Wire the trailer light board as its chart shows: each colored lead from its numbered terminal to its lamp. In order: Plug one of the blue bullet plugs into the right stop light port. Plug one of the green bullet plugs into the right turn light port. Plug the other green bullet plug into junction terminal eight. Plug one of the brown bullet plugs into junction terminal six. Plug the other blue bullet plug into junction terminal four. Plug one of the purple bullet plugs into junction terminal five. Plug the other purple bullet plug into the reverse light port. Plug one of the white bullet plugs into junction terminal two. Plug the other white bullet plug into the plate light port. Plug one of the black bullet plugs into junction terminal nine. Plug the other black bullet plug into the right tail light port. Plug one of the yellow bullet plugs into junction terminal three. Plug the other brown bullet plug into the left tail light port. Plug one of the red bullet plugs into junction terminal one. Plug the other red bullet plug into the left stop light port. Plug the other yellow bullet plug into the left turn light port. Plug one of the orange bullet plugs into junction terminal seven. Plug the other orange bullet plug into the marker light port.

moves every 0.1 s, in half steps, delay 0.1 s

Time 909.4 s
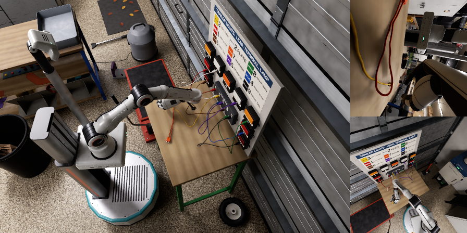C558 R453871525447549569420499440014t522542677i531591678m501562606r486557594l470555584e437774462

R499516498i499500500
hold
hold
Rr499500500
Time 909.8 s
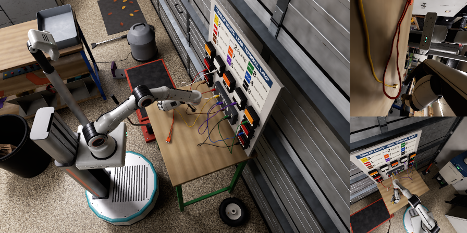C558 R453874525448550569420500440014t522542677i531591678m501562606r486557594l470555584e438777462

hold
hold
R497496499
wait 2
R498496496
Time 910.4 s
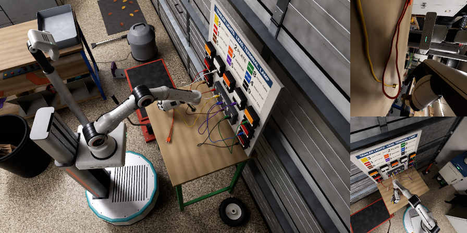C558 R453874525448550569420500440014t522542677i531591678m501562606r485557594l470555584e438776462

hold
hold
Ri497500500m495499494
Ri496500500m496499494
Ri495500500m497499494
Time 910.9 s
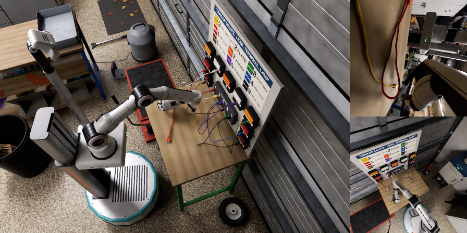C558 R453874524448550569420500440013t522542677i531591678m501562605r485557594l470556584e438776462

Ri495500500m498499494r501499500
Ri495499500m499499494
Rm499499494
Ri497498500m500499494
